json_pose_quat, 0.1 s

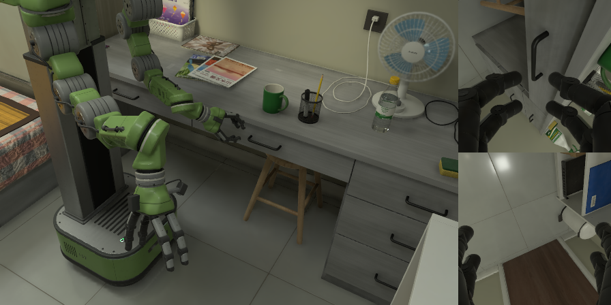R 670 -518 286, 27 -35 -90, 92 -19 35, 126, tips 18 -74 147, 18 74 147, -18 74 147, -18 -74 147. L 482 205 114, 58 58 -58, 0 71 71, 27, tips 18 22 146, 18 -22 146, -18 -22 146, -18 21 146. Camera 1073 -966 997, -38 71 -60, 87 49 4
{"right": {"position": [0.670, -0.518, 0.286], "rotation": [0.227, 0.770, 0.596, 0.000], "gripper": 0.126, "thumb": [0.018, -0.074, 0.147], "index": [0.018, 0.074, 0.147], "middle": [-0.018, 0.074, 0.147], "ring": [-0.018, -0.074, 0.147]}, "left": {"position": [0.482, 0.205, 0.114], "rotation": [0.279, 0.116, 0.881, 0.365], "gripper": 0.027, "thumb": [0.018, 0.022, 0.146], "index": [0.018, -0.022, 0.146], "middle": [-0.018, -0.022, 0.146], "ring": [-0.018, 0.021, 0.146]}}

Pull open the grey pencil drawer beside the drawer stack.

{"left": {"position": [0.488, 0.212, 0.106], "gripper": 0.028, "ring": [-0.018, 0.022, 0.146]}}
